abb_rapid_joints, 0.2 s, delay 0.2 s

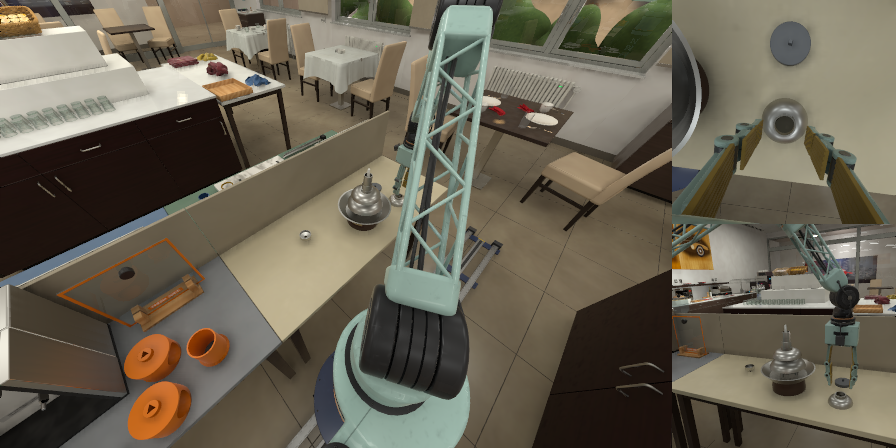R joints 59 56 90 0 35 -60, 474 -738 862, 0 1 -100, 0 -100 -1, 71. Torso joints 207. Camera 37 155 1634, 48 -45 -76, -69 -73 0
MoveAbsJ [59.1,55.8,89.9,0.4,35.2,-59.6], vmax, fine, tool0;
g_MoveTo 70.8;
Set_torso [207.3];

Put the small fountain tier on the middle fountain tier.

MoveAbsJ [59.1,56.1,90.7,0.0,33.0,-59.2], vmax, fine, tool0;
